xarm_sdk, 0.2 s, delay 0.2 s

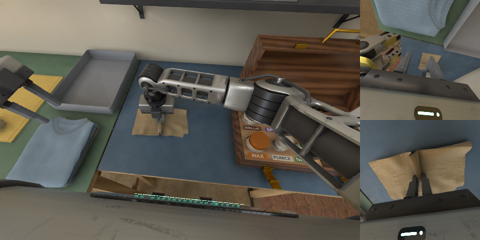R 396 108 14, 0 1 -100, 7 -100 -1, 10. L 291 365 189, 0 -34 -94, 100 -1 0, 45. Base. Head 5 58. Camera 108 6 483, 53 5 -85, 9 -100 0
right.set_servo_cartesian([395.9, 107.9, 14.1, -179.7, 0.1, 3.7])
right.set_gripper_position(79)
left.set_servo_cartesian([291.3, 365.5, 189.0, 180.0, 20.2, 89.6])
left.set_gripper_position(348)
base.move(0.0, 0.0, 0.0)
head.move(5.0, 57.9)

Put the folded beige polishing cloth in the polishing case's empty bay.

right.set_servo_cartesian([396.1, 106.1, 11.6, -180.3, 0.1, 3.8])
right.set_gripper_position(44)
left.set_servo_cartesian([291.7, 365.5, 188.9, 180.0, 20.2, 89.6])
base.move(0.1, -0.1, 0.0)
